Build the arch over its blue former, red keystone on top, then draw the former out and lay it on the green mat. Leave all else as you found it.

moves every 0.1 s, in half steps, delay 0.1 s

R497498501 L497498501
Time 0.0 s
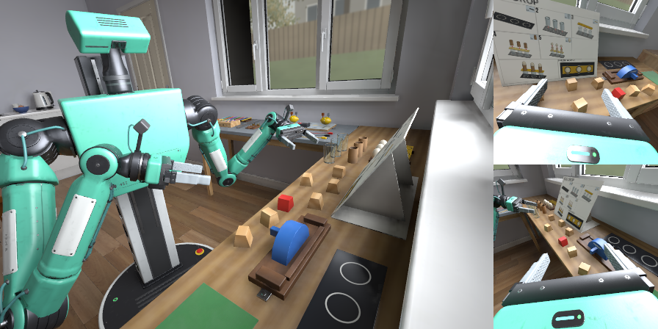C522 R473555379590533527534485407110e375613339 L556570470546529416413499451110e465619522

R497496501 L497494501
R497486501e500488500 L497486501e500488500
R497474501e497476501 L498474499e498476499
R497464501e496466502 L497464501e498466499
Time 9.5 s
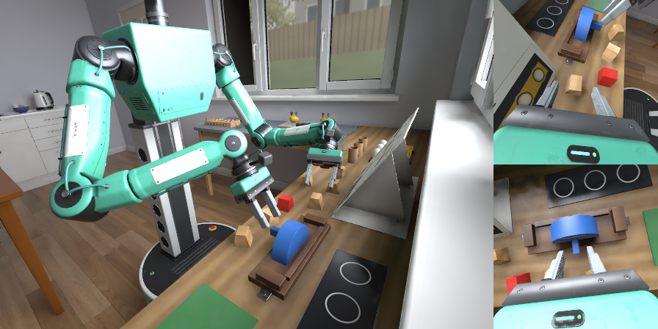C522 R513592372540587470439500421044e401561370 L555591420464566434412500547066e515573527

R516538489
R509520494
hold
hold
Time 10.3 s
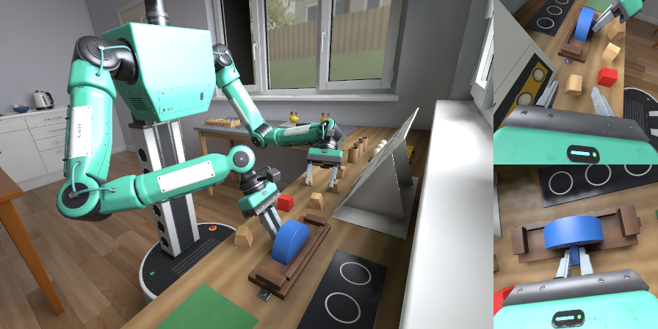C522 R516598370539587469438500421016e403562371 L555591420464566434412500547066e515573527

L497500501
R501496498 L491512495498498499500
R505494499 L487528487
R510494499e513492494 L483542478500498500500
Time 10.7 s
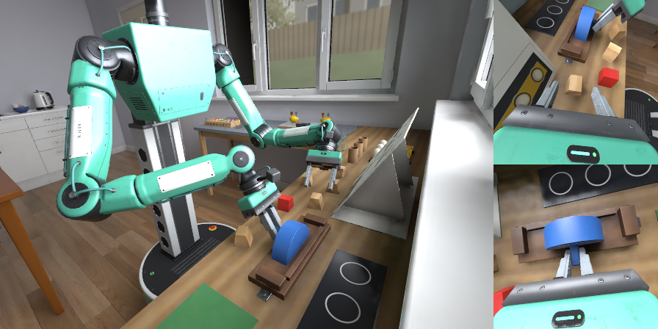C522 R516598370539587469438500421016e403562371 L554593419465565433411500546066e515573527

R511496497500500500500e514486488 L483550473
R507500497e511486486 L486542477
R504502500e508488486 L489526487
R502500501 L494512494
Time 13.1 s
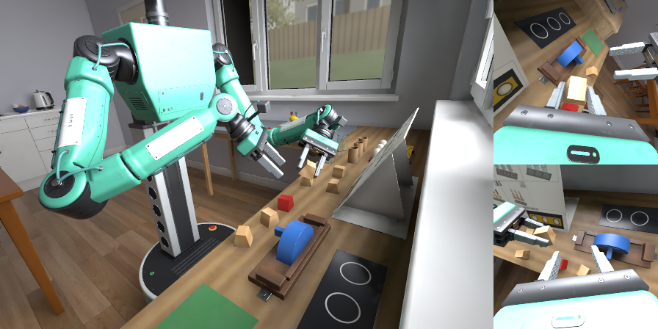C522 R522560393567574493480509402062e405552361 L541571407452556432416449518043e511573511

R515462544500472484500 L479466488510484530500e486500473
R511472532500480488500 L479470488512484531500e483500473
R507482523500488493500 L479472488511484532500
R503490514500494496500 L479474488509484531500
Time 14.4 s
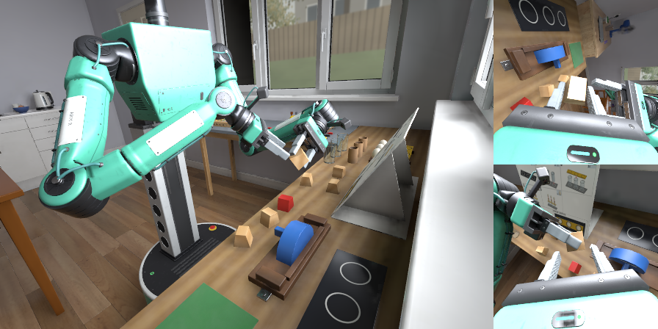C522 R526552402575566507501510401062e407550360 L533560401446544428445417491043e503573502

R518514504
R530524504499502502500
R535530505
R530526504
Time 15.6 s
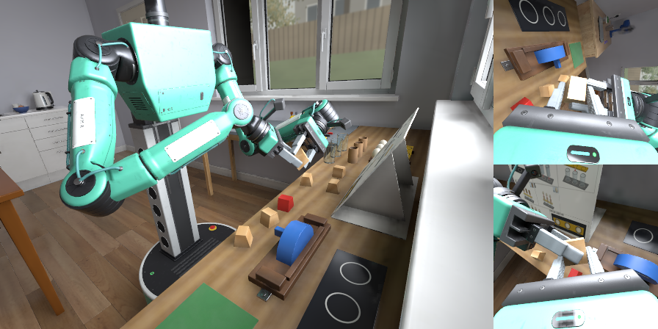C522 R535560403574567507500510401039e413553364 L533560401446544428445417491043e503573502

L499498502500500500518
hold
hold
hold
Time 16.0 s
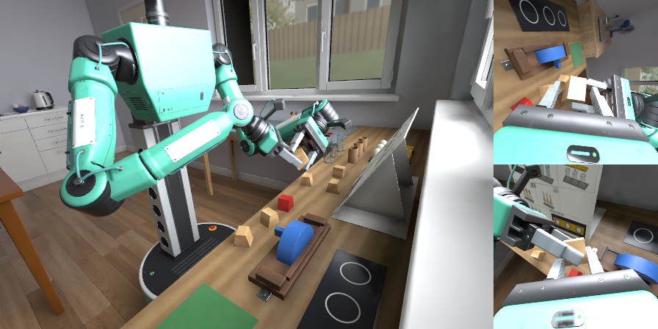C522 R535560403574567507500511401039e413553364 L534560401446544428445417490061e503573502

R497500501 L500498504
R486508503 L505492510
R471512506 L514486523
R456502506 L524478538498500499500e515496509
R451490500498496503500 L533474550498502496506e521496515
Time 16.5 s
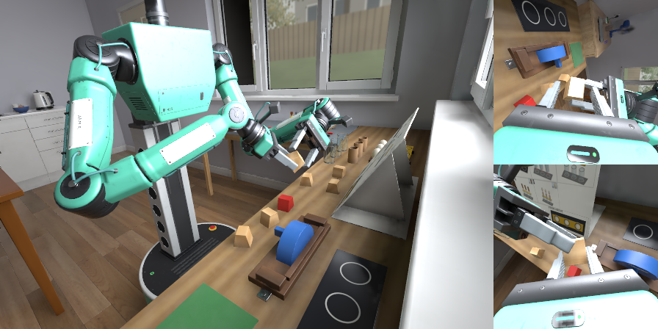C522 R529562403574567507500510401039e408554363 L537557406446544428445417491061e505573504

R462494477493486512500 L534488560496506488500e531500538
R480504455490476517500 L530504563491510480500e540502569
R488512446488474521500 L524516561488512477500e531502573
R487516445488474521500 L519522558488512474500
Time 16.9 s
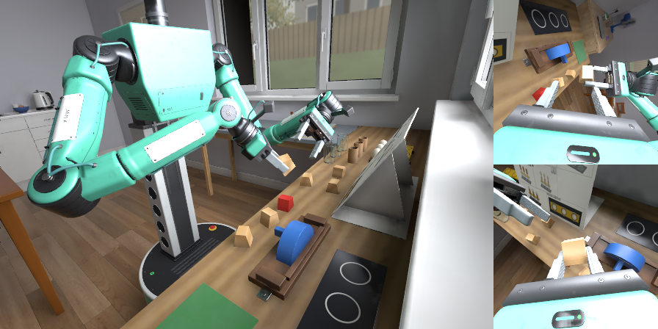C522 R524562397566574511511505401039e405548357 L543557417447546429436423497067e510573512

R485516444488472521500 L513524555488512474500
R483518443486472519500 L514526553488512474500
R485520444486474519500 L514528553488512474500
R485522444488474521500 L514530553488512474500e495506546
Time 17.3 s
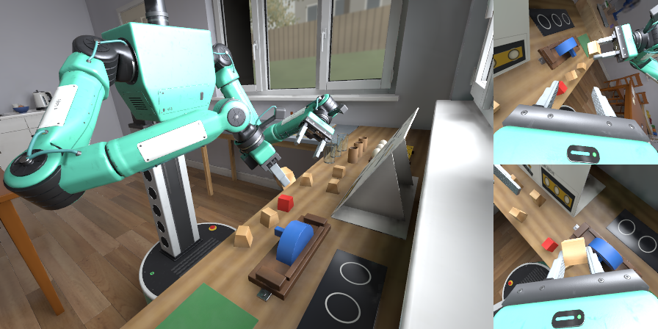C522 R521567383549586515533498406039e405536349 L547563431451551429421440512067e512575528

R485522444486474522500 L514532553488512474500e492506544
R486522442485474521500 L514534553488510474500e491504549
R486522442486474519500 L517536553488510474500e491502549
R484522441488474521500 L517540553489512472500e490500548
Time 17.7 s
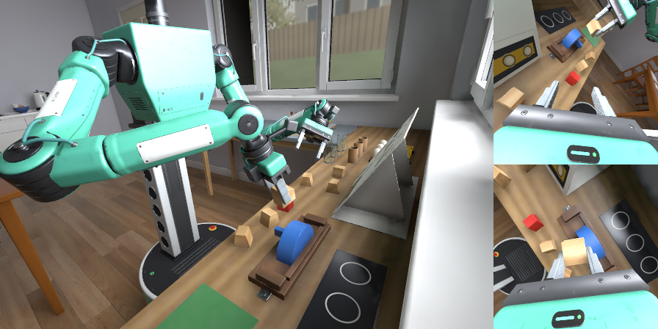C522 R518572371533593514550495414039e408532347 L550570441456553428413457522067e510576536

R484522441488474521500 L514542553489512472500e488500547
R484524441486474519500 L514546553490512475500
R484526441486474519500 L514548553490512475500
R486528442486474519500 L515546552488510474500
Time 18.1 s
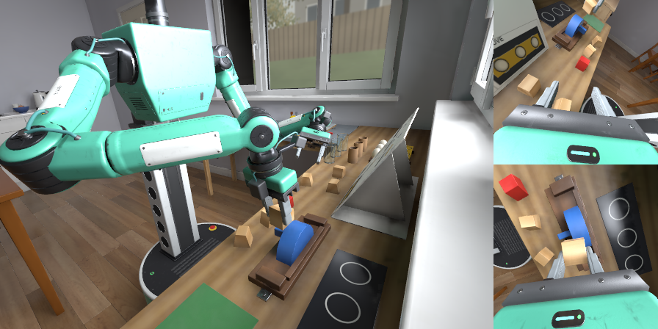C522 R515578358516598510567497426039e412527345 L554580452460556427408477533067e507576548

R486534447487476518500 L513542548490510475500
R488540455490480517500 L512536542492510479500
R492540471494488510500 L509526531493506484500e488500516
R498534492 L505518519495504490500
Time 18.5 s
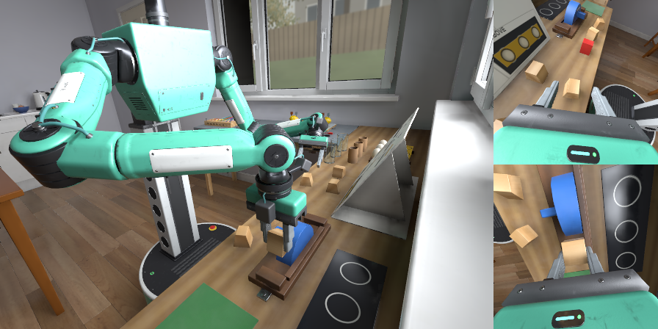C522 R512586347501600503579501438039e418525346 L557589462465557426409496541067e503575557

R497518501 L499508509
L500500504
hold
hold
R499508502497500501500 L494512487
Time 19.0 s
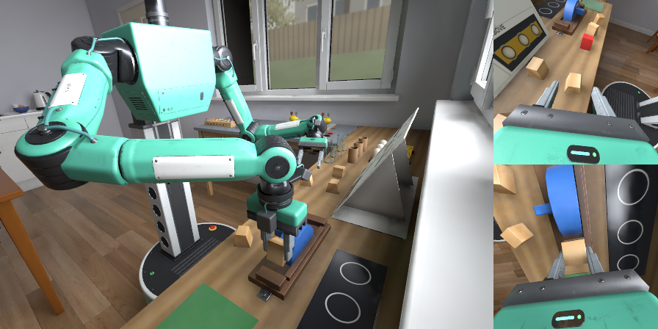C522 R512590347501600503579501439039e418526347 L557591464465557426409500542067e501576559

R498520503 L490526475500498500500
R498530503499500502500 L485540467
R497530501499502502500 L482548464501498498500
R497524501 L485540470
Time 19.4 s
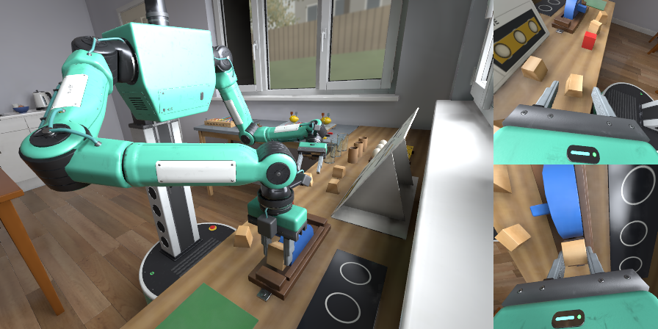C522 R512594347500600502579501439039e419528347 L556597459466557425409500541067e500577556

R497516501 L488524481e490508478
R499506502 L494512491
R499500502
hold
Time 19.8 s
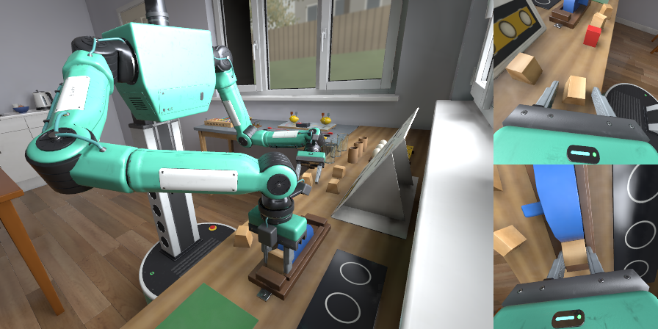C522 R512598347500600501579501438039e419529348 L553603454467558425409500541067e497578552

R499498502500500500515 L499498502500500500460
L499498502500500500460
L499498502500500500460
L499498502500500500460
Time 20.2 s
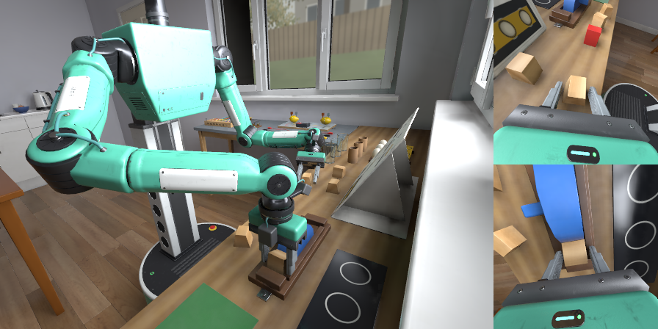C522 R512598347500600501579501438054e420529348 L553603454467558425409500541043e497578552

R498496499 L500494500500500500490
R498484499 L500480500500500500490
R499470502 L499462502498500499490
R501450503 L497442501498502492500
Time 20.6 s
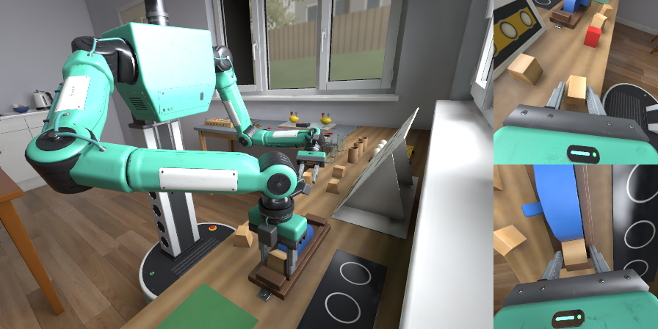C522 R512596347500600501579501438054e419528348 L553601454467558425409500541043e498578553

R500434507500502500508 L498430499498506485500
R508430526505508503500 L498442499498510476500e517494503
R516438547510516506500 L497462498497512470500
R524452561514522508500 L498472496496512467500
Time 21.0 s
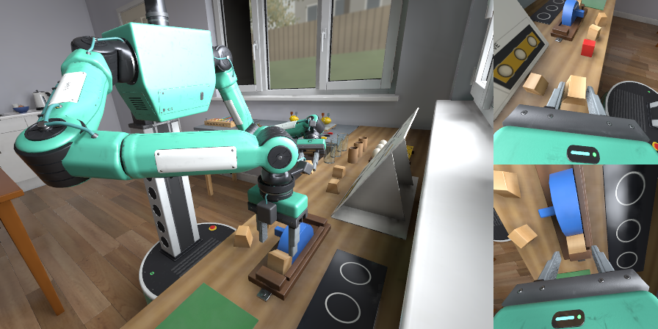C522 R513583351499600504576504435062e422524346 L553588454472562426412514545043e501577555

R527464570516524508500 L497474498497512466500
R528470573516526508500 L497474498497514466500
R526470572516526508500 L497474498497514466500
R528470573516526508500 L499474497497512466500
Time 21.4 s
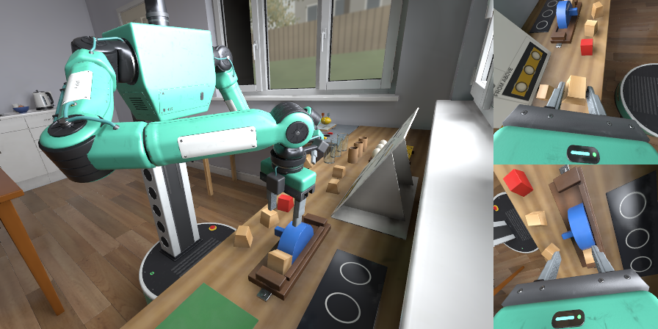C522 R520575366495598517562516423062e430525350 L553583453481567428424536553043e503575558

R528470573515526507500 L499474497497512466500e506496506
R528470573515526507500 L498476496497514466500e504496505
R526474572516526508500 L496476495497514466500
R526476572516524508500 L498478496497512466500
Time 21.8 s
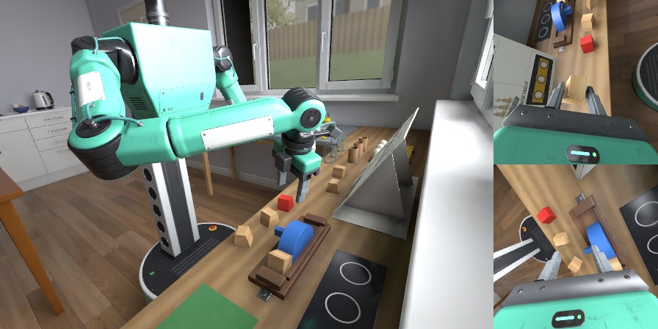C522 R525570380494596528546527416062e436526354 L553578452491569428439553559043e504574560

R529476572517524506500 L498478496497512466500
R529478572517526506500 L498480496497512466500
R528480573516526508500e530520532 L498480496497512466500
R528480573516526508500 L498482496497514466500
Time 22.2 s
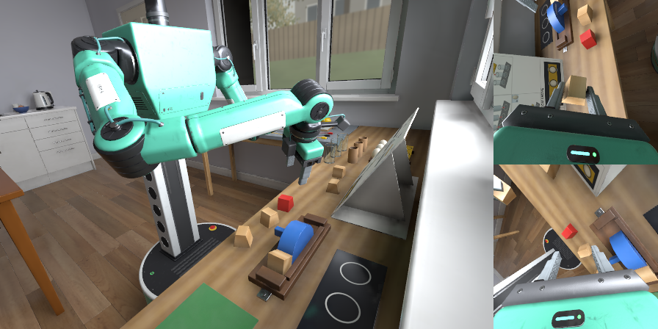C522 R533564398495590543525542413062e445530361 L553573451504569427464569563042e505572564

R529480572516526508500 L498484496497514466500e499496509
R530482570515526507500 L497486493497512466500
R529486572515526507500 L495486492496512465500
R527486570517526506500 L496486495496514465500
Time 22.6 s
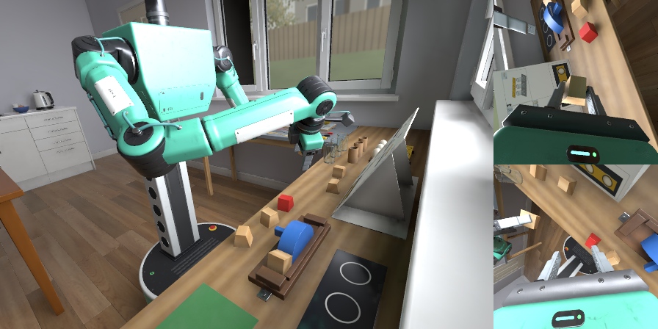C522 R540561414500584554505554416062e450533368 L552570450514565425490576564042e505571567

R529486572517526506500 L498486496497514466500
R530486570516524508500 L496486495497512466500
R530486570515524507500 L496486495496512467500
R527488563514524504500e516522535 L496488495498512468500e498496511
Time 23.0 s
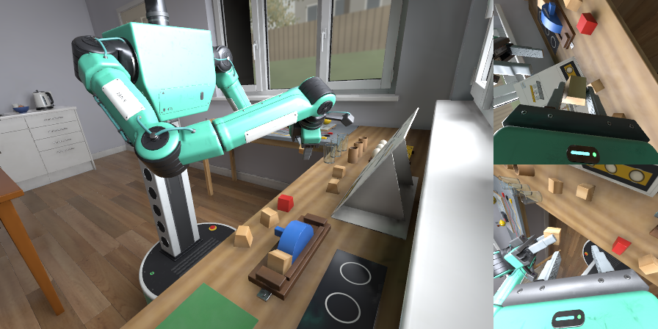C522 R546558427505578562488563423062e454536373 L552568449522560423513577563042e505570571

R521490555514520504500 L496488495497512470500e499498509
R516492540511516505500 L496490495497508477500e500498507
R510492525505510503500 L497492498499506486500e501496505
R504494512502504501500 L497494498500502493500e502498501
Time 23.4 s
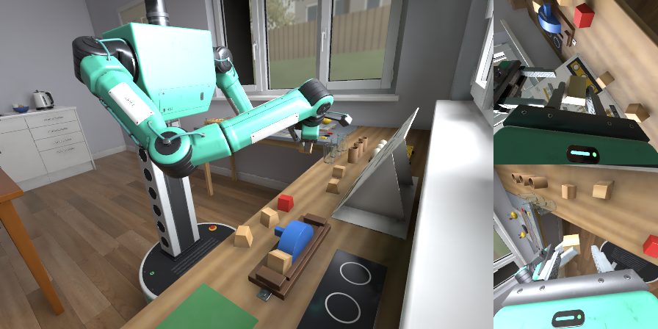C522 R552556440513572569473569433062e457540380 L552566448528553420535572560042e505569574

R498498503 L496498500499500497500
L497498501
hold
hold
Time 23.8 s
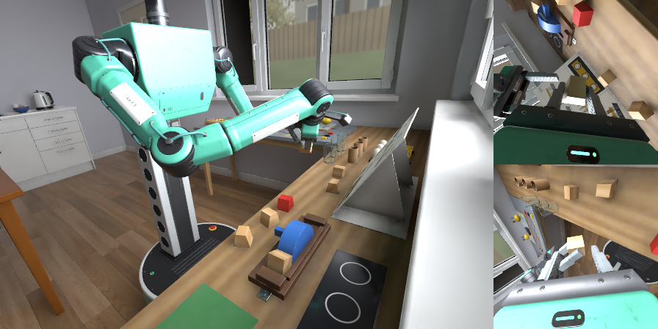C522 R552556441513571569472569433062e457540380 L552565448529552419538571559042e505568574

hold
R497498498 L497498498
R495498497
hold
hold
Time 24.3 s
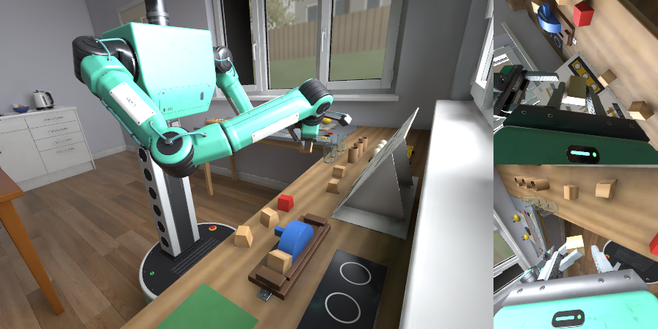C522 R552556441513571569473569433062e457540380 L552565448529552419537571559042e505568574

hold
R498506511501502498500
R501516522
R502528532501502498500
R503534537
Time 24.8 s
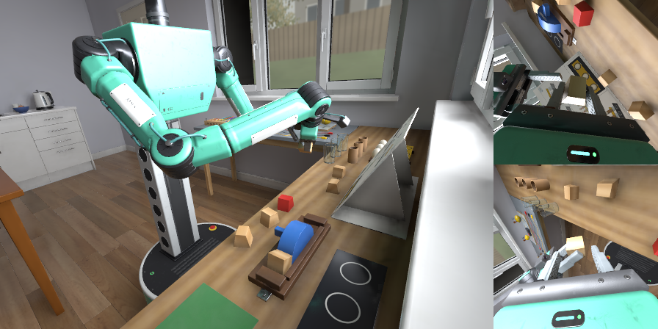C522 R552559444514571569472570434062e456542382 L552565448529552419537571559042e505568574

R504528533
R503518523
R499510509
hold
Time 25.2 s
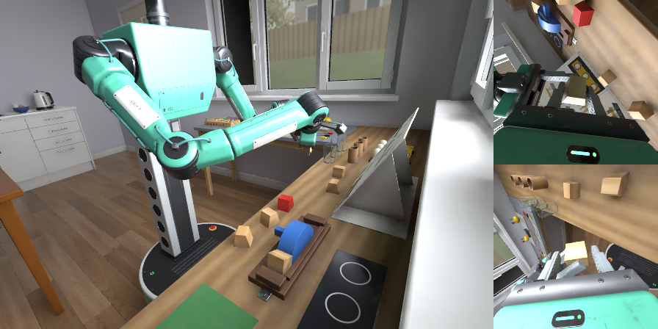C522 R553565450515571569472570434062e457544386 L552565448529552419537571559042e505568574

hold
R497496501500500500460
R497496501500500500460
R497498501500500500460
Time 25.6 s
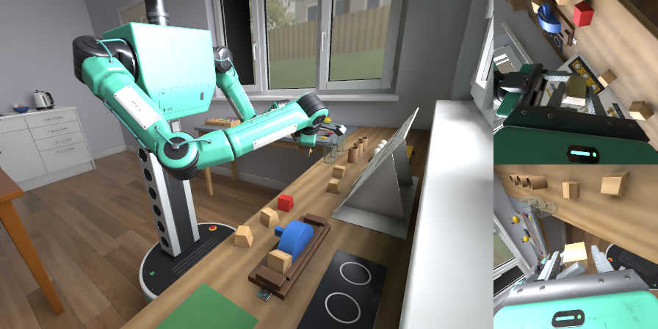C522 R553565450515571569472570434054e457544386 L552565448529552419537571559042e505568574

R497498501500500500490
R497498501500500500490 L497498501500500500518
R497496501501500498490
hold
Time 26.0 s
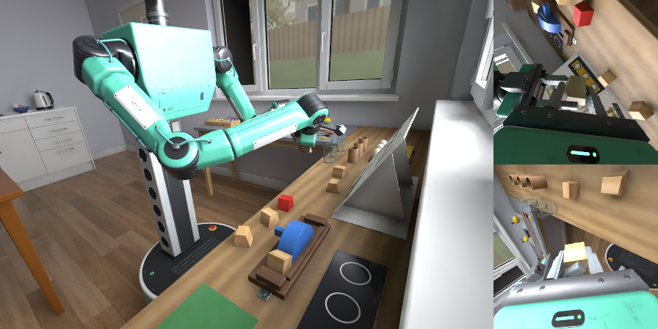C522 R553565450515571569472570434039e457544386 L552565448528552419537571559061e505568574

R498498499
R499498497
R512496491 L494492510
R527496483 L489484522
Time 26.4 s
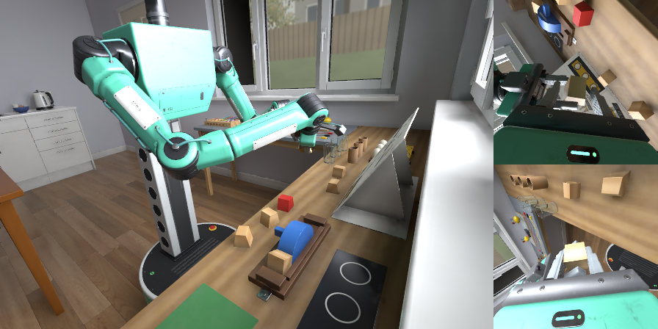C522 R554565450515570569472570434039e458544386 L552565448528552419537571559060e505568575

R534498467496494500500 L485474536
R535500451490488497500 L482468545
R514502446487480494500 L483472539
R487508445484474492500 L487480525e495488523
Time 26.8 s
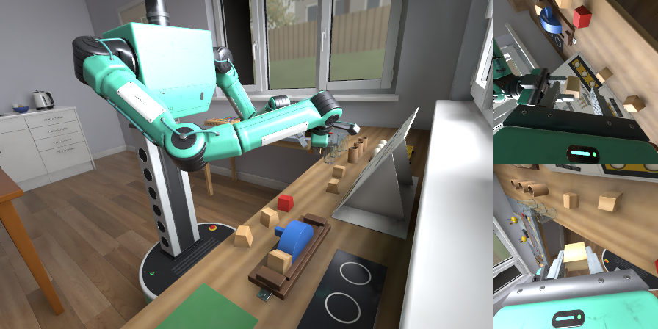C522 R561565442511573567478568430039e464536386 L549560457529552420537571559060e504563584

R475510445481472493500 L493490512e497496510
R474508447481470493500 Le499498502
R476510448481470493500
R476512448481470493500
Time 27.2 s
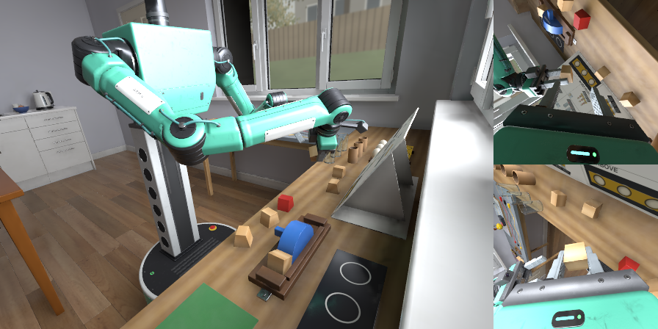C522 R557568430502582558498558418039e464532381 L548558459528552419537571559060e503563585

R474514447481470493500
R475512445481472493500
R477516446482472491500
R476518448482470491500
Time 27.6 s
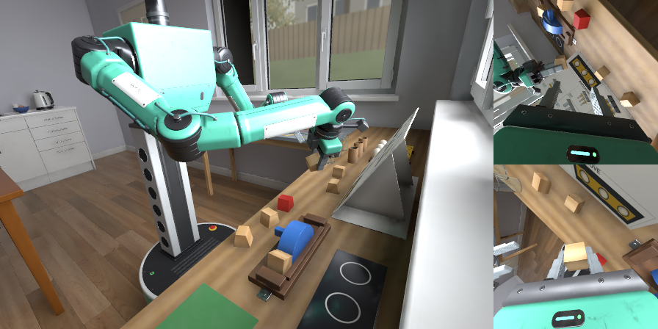C522 R552571418495589545520545413039e462528376 L548558459528552419537571559060e503563585

R476520448481470493500e490494485
R478520447481472493500
R477524446481472493500
R478524444481470493500
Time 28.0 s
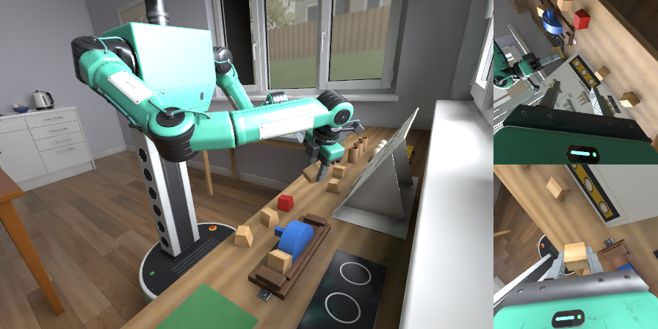C522 R548576406492595530542530414039e459527372 L548558459528552419537571559060e503563585

R478526447481470493500
R478528447481472493500
R478528447482472491500
R479528445482470491500
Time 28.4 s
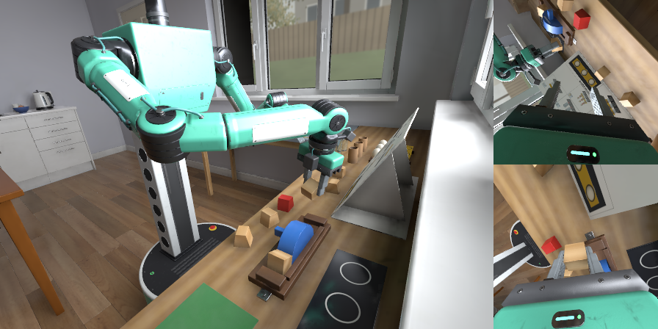C522 R543583394493599513562515423039e455525367 L548558459528552419537571559060e503563585

R480526448483472494500
R483522455484476495500
R486516466489482495500
R489512479493488496500
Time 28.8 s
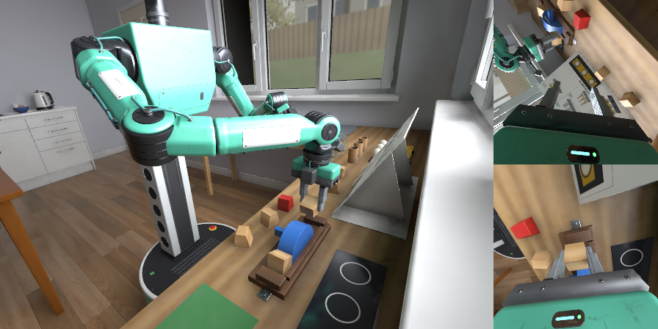C522 R540588383496600500576503436039e451525363 L548558459528552419537571559060e503563585

R494504491497494498500
R498500496
hold
hold
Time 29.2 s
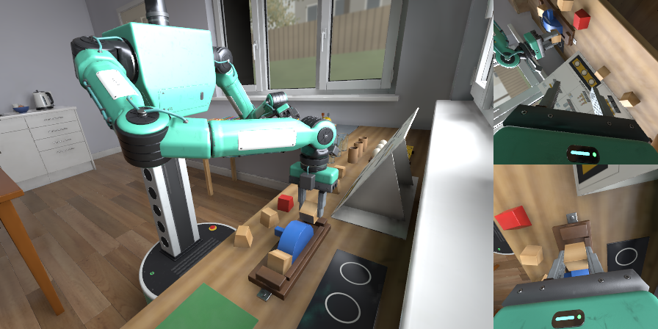C522 R539590381497600497579501439039e450525362 L548558459528552419537571559060e503563585

hold
hold
R497510501
R496522502498498499500
R496530502
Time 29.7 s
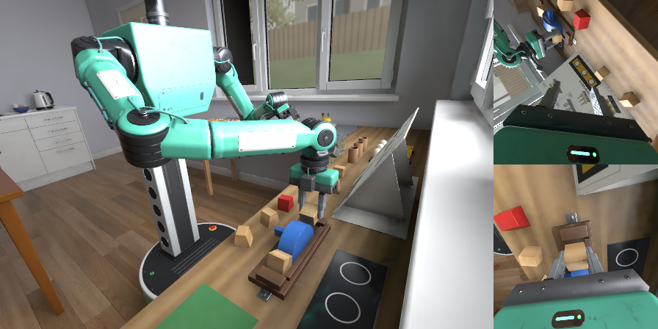C522 R539591382497600497579501439039e450525362 L548558459528552419537571559060e503563585

R499532502
R499526502
R499518502499500497515
hold
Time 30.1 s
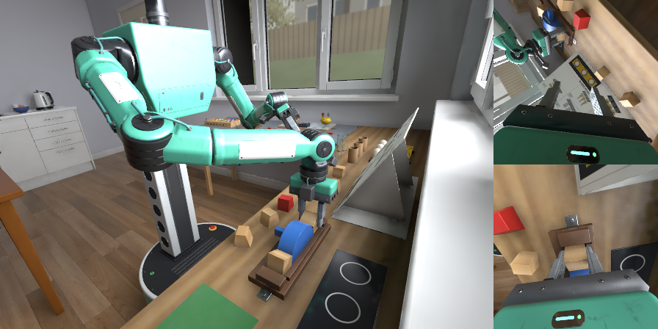C522 R539598382498600497579499439047e450528364 L548558459528552419537571559060e503563585

R497500501500500500500
hold
R497496501 L497498501499496506500
R497484501 L497498501488478535500
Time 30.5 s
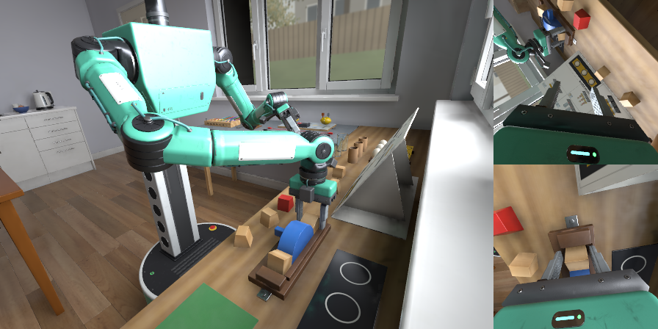C522 R539598382498600496579499439054e450528364 L548558459528552420535572559060e502563585

R499466502 L497496501477456565500
R499446502 L497496498472446581500e420566423
R498436499 L497498498471446586500
R500444500 L497500498472446584500
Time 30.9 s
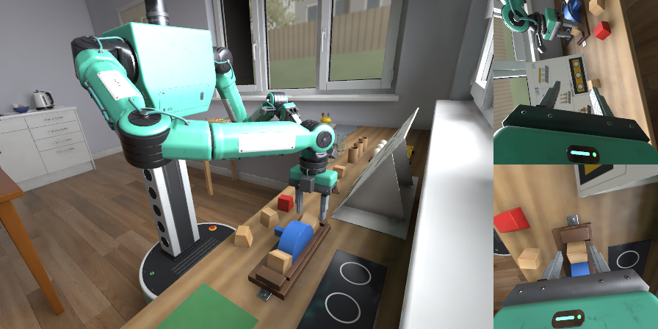C522 R539588382498600496579499439054e450524362 L548558459528552419469584543060e487575571

R499460502e502492497 L498498499472444584500e425544403
R499478502 L497498501472444584500
L497498498474448578506e436526400
L489502487484470549500
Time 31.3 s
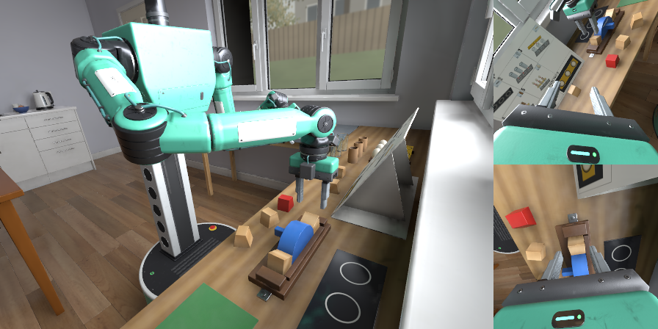C522 R539583382498600497579499439054e450523361 L547558459528552419418557508062e475582555

L477506472496492521500
L463510454501502510500
R497498501 L450516437501506510500e482504452
L441520424502508513500e478504444
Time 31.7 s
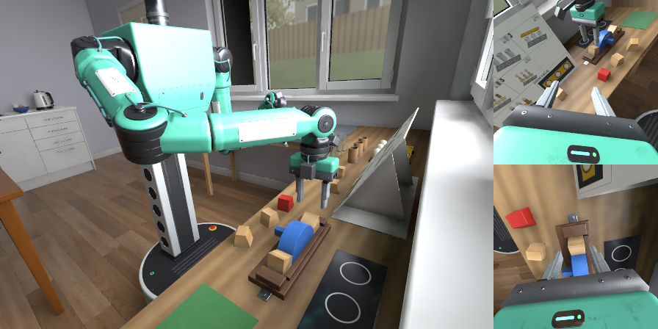C522 R539583383498600497579499439054e450523361 L540561449523554419408539500066e467584541

L437520419501508514500e479502443
L437522419501508514500e478500444
L437524419501508514500e477498446
L437526419501508514500e476496450
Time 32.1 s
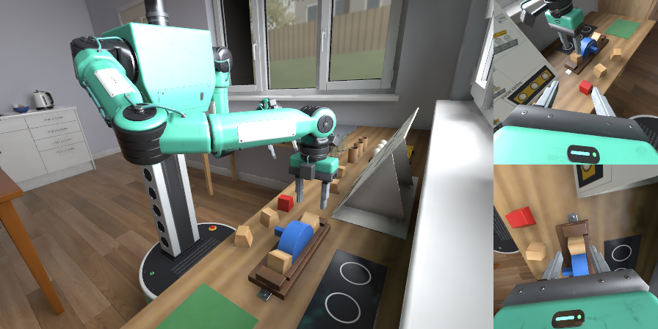C522 R539583382498600497579499439054e450523361 L527566430512557418404528506066e462584529

L437530422501508514500
L439532423501508514500e506498478
L441534424501508514500e518500483
L442538425501508514500e525500485
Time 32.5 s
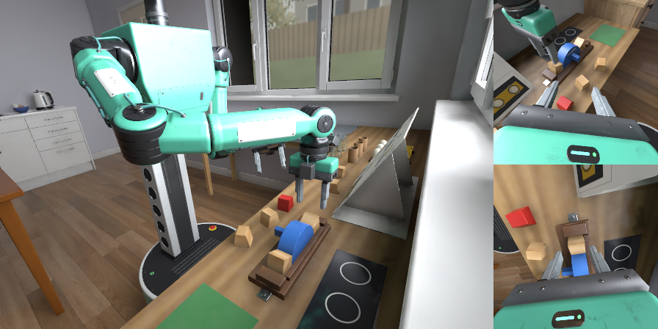C522 R539583382498600497579499439054e450523361 L514574413501558419402518512066e461583522

L441540427501508514500e516498477
L443542428502506513500e519498476
L443542428500506512500e523498474
L446540432500508512500e532498475
